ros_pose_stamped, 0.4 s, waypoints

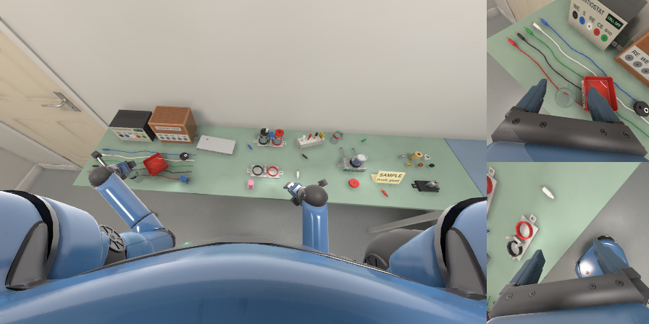R 357 -228 102, 35 -1 -94, -68 -69 -25, 94. L 471 580 127, 57 34 -75, 52 -86 0, 78. Base. Camera 97 1 832, 51 1 -86, 2 -100 0
right_pose: {position: {x: 0.3570, y: -0.2279, z: 0.1021}, orientation: {x: -0.905, y: 0.386, z: -0.166, w: 0.065}}
right_gripper: {position: 0.0940}
left_pose: {position: {x: 0.4706, y: 0.5800, z: 0.1269}, orientation: {x: -0.902, y: -0.251, z: -0.339, w: 0.093}}
left_gripper: {position: 0.0780}
base: {forward: 0.0000, left: 0.0000, turn_left: 0.000}

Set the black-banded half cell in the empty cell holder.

right_pose: {position: {x: 0.3569, y: -0.2279, z: 0.1024}, orientation: {x: -0.905, y: 0.386, z: -0.166, w: 0.065}}
left_pose: {position: {x: 0.4688, y: 0.5784, z: 0.0707}, orientation: {x: -0.902, y: -0.251, z: -0.339, w: 0.093}}
